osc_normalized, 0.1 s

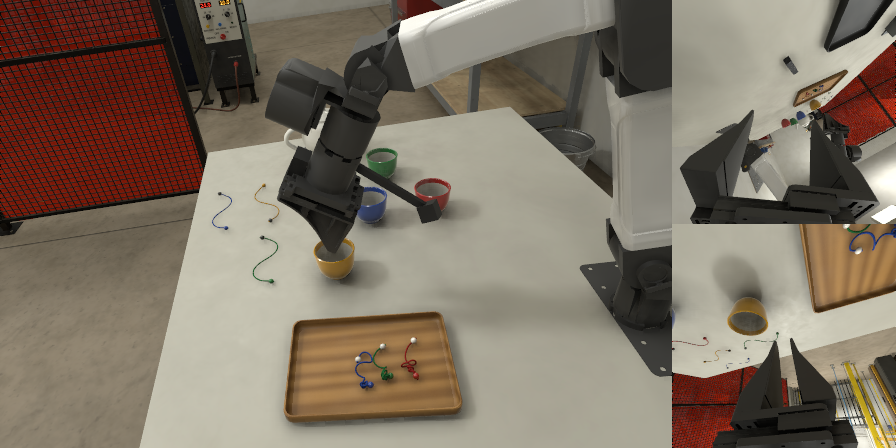R 456 -383 113, 44 -9 -89, 19 98 -1, 17. L 220 37 108, 33 -71 -63, 81 -13 57, 75. Camera 433 119 510, 3 -81 -59, -99 4 -11

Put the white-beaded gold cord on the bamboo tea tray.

[0.013, -0.109, 0.004, 0.004, 0.021, -0.059, 0.55, 0.000, 0.000, 0.000, 0.000, 0.000, 0.000, -1.00]
